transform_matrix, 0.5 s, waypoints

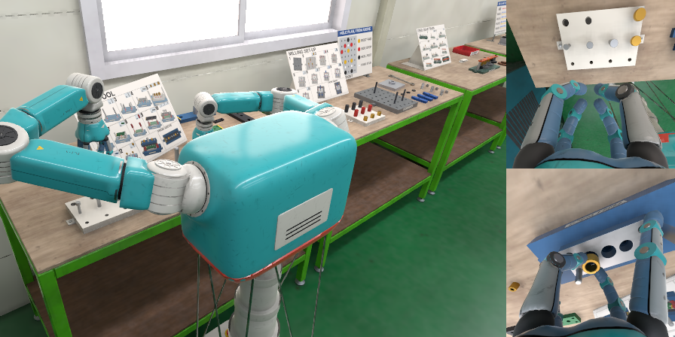R 459 -106 68, 7 0 -100, 92 39 7, 18, tips 0 -15 122, 84 0 118, 0 16 123, -84 0 118. L 402 292 215, 1 0 -100, 65 -76 0, 19, tips 0 16 123, 16 0 123, 0 -16 123, -16 0 123. Base. Camera -568 603 801, 62 -58 -53, -65 -75 7
right matrix: -0.387 0.919 0.072 0.459 0.922 0.388 0.001 -0.106 -0.027 0.067 -0.997 0.068; gripper: 0.018; thumb: 0.000 -0.015 0.122; index: 0.084 0.000 0.118; middle: 0.000 0.016 0.123; ring: -0.084 0.000 0.118
left matrix: 0.760 0.650 0.009 0.402 0.650 -0.760 0.003 0.292 0.009 0.004 -1.000 0.215; gripper: 0.019; thumb: 0.000 0.016 0.123; index: 0.016 0.000 0.123; middle: 0.000 -0.016 0.123; ring: -0.016 0.000 0.123
base: 0.000 0.000 0.000

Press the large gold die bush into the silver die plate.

right matrix: -0.386 0.921 0.050 0.459 0.922 0.384 0.037 -0.107 0.015 0.061 -0.998 0.060; gripper: 0.003; thumb: 0.000 -0.001 0.115; index: 0.085 0.000 0.118; middle: 0.000 -0.006 0.110; ring: -0.085 0.000 0.118
left matrix: 0.760 0.650 0.009 0.401 0.650 -0.760 0.003 0.291 0.009 0.004 -1.000 0.215; gripper: 0.018; thumb: 0.000 0.015 0.123
